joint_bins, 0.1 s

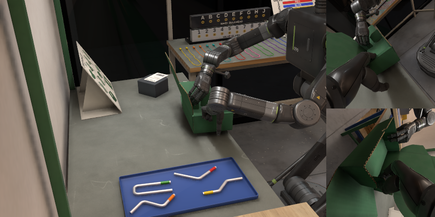R joints 49 42 -59 106 51 -50 -35, 525 -117 898, 55 -10 -83, 19 98 0, 0, tips 13 37 123, 21 50 126, 4 48 123, -12 46 120, -27 53 109. L joints 50 23 -29 70 81 -96 -70, 510 138 903, -3 -11 -99, 12 99 -12, 68, tips 15 -6 124, 24 -90 125, 6 -87 125, -10 -39 64, -21 -39 59. Torso joints 320. Base. Camera 959 1402 1646, -17 -88 -44, -98 21 -6

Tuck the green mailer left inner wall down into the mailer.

128 128 128 128 128 128 128 2 128 128 128 128 128 128 128 128 128 128 128 128 128 128 128 128 128 128 128 128 128 128 140 128 128 128 128 128 128 128 128 128 128 127 128 128 128 128 128 128 128 128
